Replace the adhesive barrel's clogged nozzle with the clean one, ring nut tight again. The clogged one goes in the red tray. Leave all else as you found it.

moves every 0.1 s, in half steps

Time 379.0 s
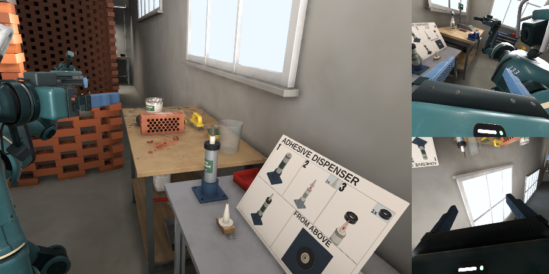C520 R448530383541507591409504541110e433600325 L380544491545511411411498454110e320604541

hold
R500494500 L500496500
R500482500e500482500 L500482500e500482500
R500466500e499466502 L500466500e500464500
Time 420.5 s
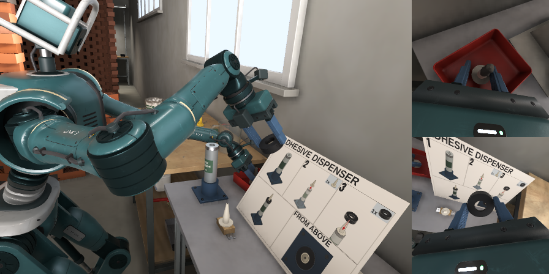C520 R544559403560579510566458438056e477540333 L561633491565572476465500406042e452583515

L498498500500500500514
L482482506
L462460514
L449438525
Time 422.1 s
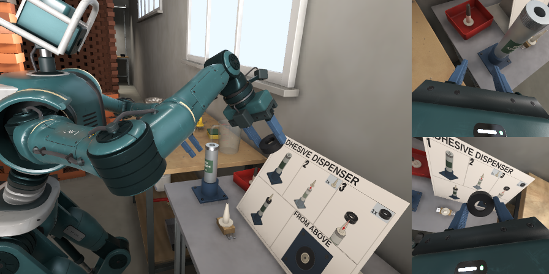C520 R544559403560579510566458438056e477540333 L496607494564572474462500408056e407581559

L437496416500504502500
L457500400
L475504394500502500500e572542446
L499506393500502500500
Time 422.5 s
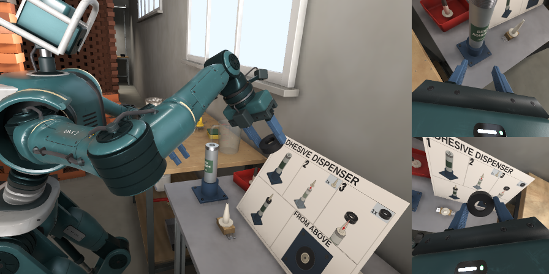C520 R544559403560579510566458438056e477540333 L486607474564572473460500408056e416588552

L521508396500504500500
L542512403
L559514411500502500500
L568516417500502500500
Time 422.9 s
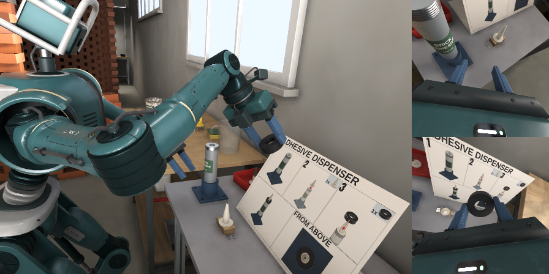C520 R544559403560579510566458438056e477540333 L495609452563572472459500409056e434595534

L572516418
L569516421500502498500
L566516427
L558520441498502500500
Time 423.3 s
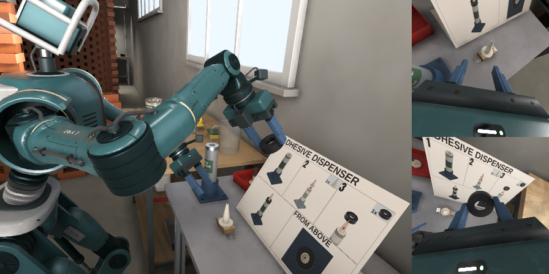C520 R544559403560579510566458438056e477540333 L509613435563573471458501409056e445595516

L549524456498502500500
L535522473
L523518487
L513512497
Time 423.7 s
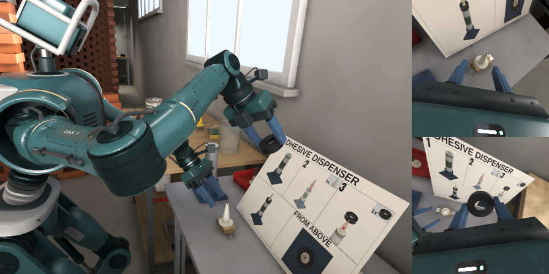C520 R544559403560579510566458438056e477540333 L517618428562572470457500410056e448595508

hold
hold
L513518487500500500491
L526536475
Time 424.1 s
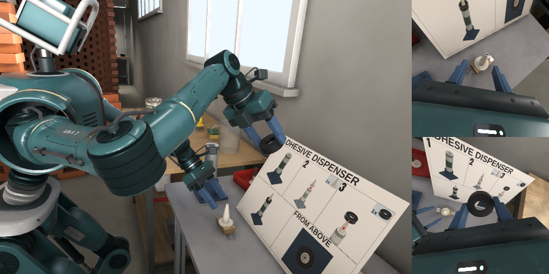C520 R544559403560579510566458438056e477540333 L519620427562572470457500410055e448595507

L533544473500500498500
L533540479500500498491
L528532484
L521522490498500500496
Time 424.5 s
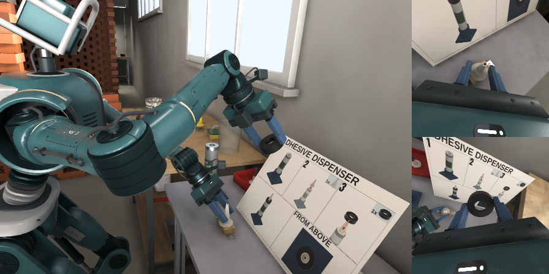C520 R544559403560579510566458438056e477540333 L526629422563572470457500410038e449596499

L512512494
hold
L500500500
L500500502500500500491
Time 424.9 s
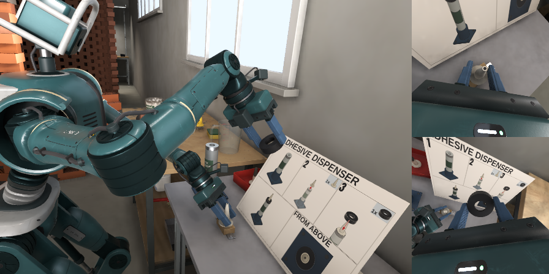C520 R544559403560579510566458438056e477540333 L527630421563572470457500410034e449596498

hold
L500500500500500500491
hold
L500500500500500500491
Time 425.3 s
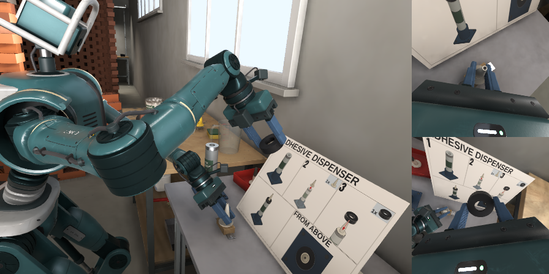C520 R544559403560579510566458438056e477540333 L527630421563572470457500410019e449596498

hold
hold
hold
L500476500
L500450502500498500500
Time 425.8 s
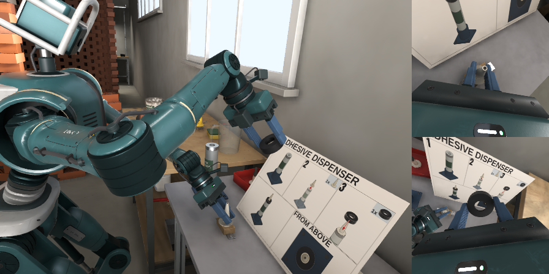C520 R544559403560579510566458438056e477540333 L527628421563572470457500410019e449595499

L498428508500494500500
L496416516502490500500
L493410531502490500500
L492410545500490500500
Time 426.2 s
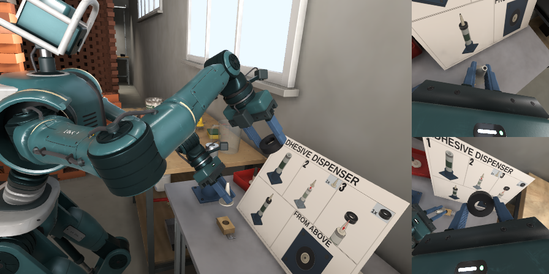C520 R544559403560579510566458438056e477540333 L526611425564572474462500407019e452589501

L491414551500490500500
L489416551500490500500
L490414553500490500500
L490414555500490500500
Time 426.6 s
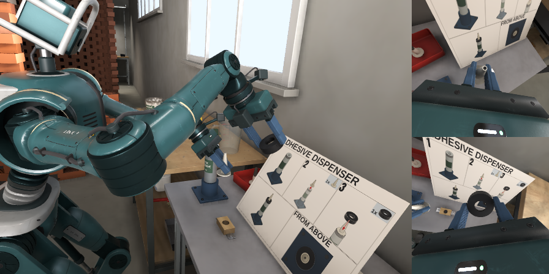C520 R544559403560579510566458438056e477540333 L524592436567572479469500405019e455582508

L488422561500490500500
L486432571500488500500
L484450582500488500500
L482468590502488500500
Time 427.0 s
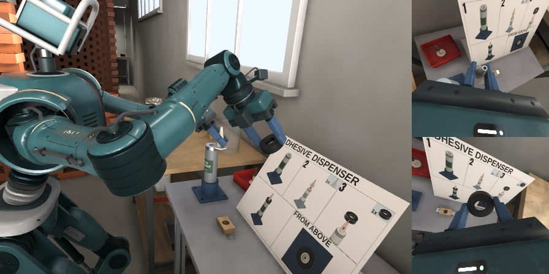C520 R544559403560579511566458438056e477540333 L521577451568571484477500403019e454576517

L480486590502490502500
L482500582500492502500
L488518563500494500500
L493530541500496500500
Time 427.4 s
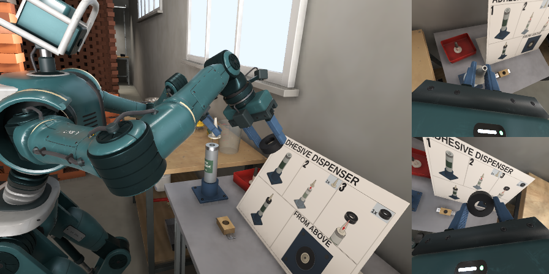C520 R544559403560579510566458438056e477540333 L517576469569572488483500401019e447578530

L496534520
L499526506
L500514500
hold
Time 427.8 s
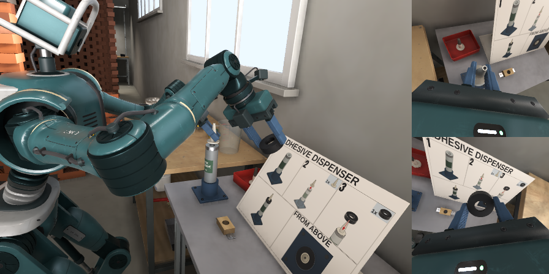C520 R544559403560579510566458438056e477540333 L516582471569572489484500401019e444581532

hold
hold
L498504498
L497508497
L497506497
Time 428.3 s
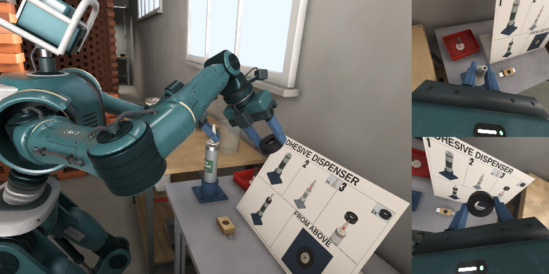C520 R544559403560579510566458438056e477540333 L516583471569572489484500401019e444581532

hold
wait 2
L498502500
L496504499
L496506499
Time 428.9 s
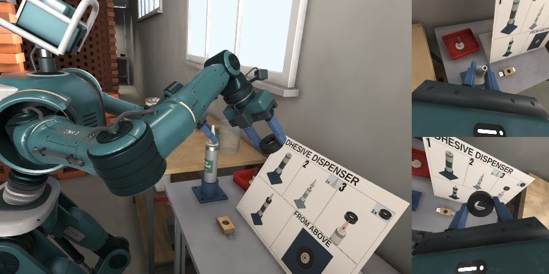C520 R544559403560579510566458438056e477540333 L515583471569572489484500401019e444582532

L498506500
L500510500
L500500500
hold
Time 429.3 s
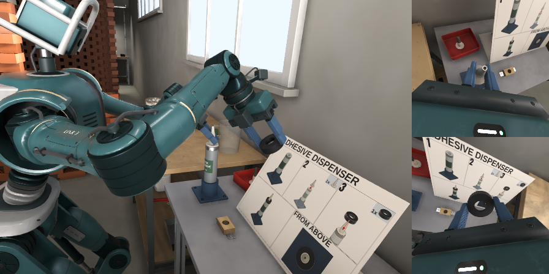C520 R544559403560579510566458438056e477540333 L515584471569572489484500401019e444582532

hold
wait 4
L500498500
L502500502
L502502502
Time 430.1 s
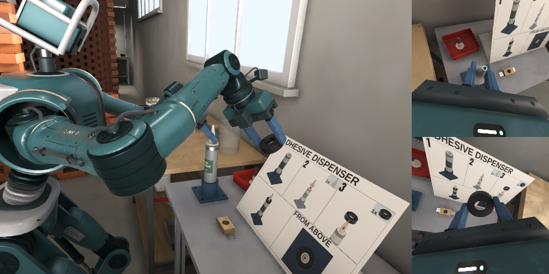C520 R544559403560579510566458438056e477540333 L515583471569572489484500401019e444582532

L500506500
L500506500
L500506500
L500506500
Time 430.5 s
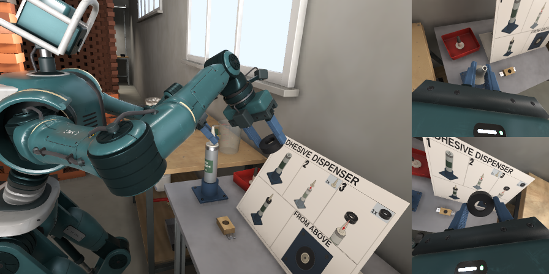C520 R544559403560579510566458438056e477540333 L515585471569572489484500401019e443582532

L500508500
L500508500
L500510500
L500500500
hold
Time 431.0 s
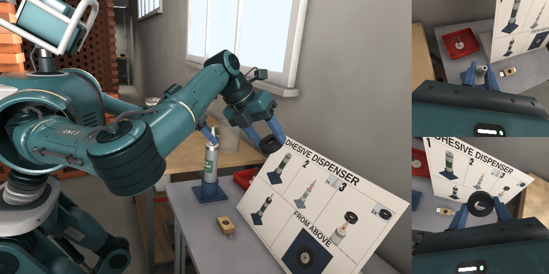C520 R544559403560579510566458438056e477540333 L515585471569572489484500401019e443583532

hold
hold
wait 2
L500500500500500500523
hold
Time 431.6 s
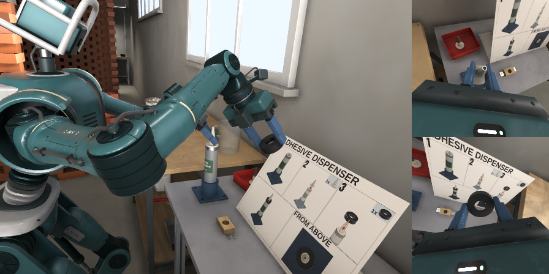C520 R544559403560579510566458438056e477540333 L515585471569572489484500401025e443583532

hold
hold
hold
hold
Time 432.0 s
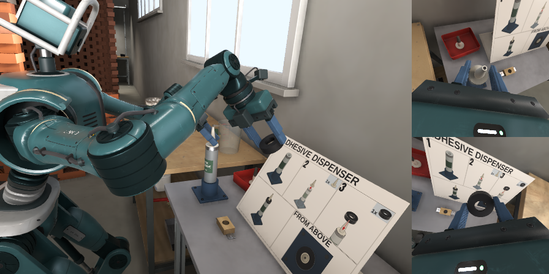C520 R544559403560579510566458438056e477540333 L515585471569572489484500401042e443583532

R496500509500500502500 L494492501500500500514
R484502533498498508500 L474472504
R472502561497496514500 L453452510500496500500
R464502580496496518500 L439440517500488500500e505452522
